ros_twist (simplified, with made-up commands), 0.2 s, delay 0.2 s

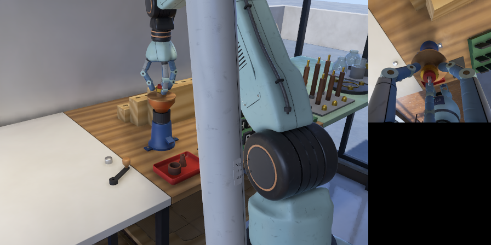R 516 -131 205, -1 0 -100, -79 -61 1, 43, tips 0 -30 147, 25 15 147, -25 14 146. Base. Camera -306 468 552, 69 -59 -42, -64 -77 3

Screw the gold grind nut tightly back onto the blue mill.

twist: {linear: {x: 0.000, y: 0.000, z: 0.000}, angular: {x: 0.01, y: 0.01, z: 2.26}}
gripper: {position: 0.045}
thumb: {thumb_x: 0.000, thumb_y: 0.000, thumb_z: 0.000}
index: {index_x: 0.000, index_y: 0.000, index_z: 0.000}
middle: {middle_x: 0.000, middle_y: 0.000, middle_z: 0.000}
cmd_vel: {linear: {x: 0.000, y: 0.000}, angular: {z: 0.00}}
